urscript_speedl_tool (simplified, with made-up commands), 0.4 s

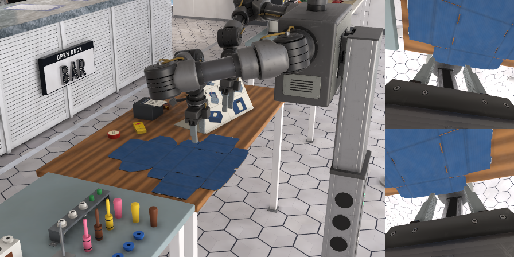R 138 726 1962, -6 99 -13, 40 14 91, 60. L 15 726 1682, 6 99 13, 40 -14 91, 61. Base. Camera 924, 0 39 92, 100 1 0

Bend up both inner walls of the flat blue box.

right: speedl(in_tool([0.088, 0.195, 0.117, 0.00, 0.00, 0.00]), a=5)
right: rq_move(116)
left: speedl(in_tool([0.091, -0.199, 0.117, 0.00, 0.00, 0.00]), a=5)
left: rq_move(113)
set_base([0.000, 0.000, 0.000])
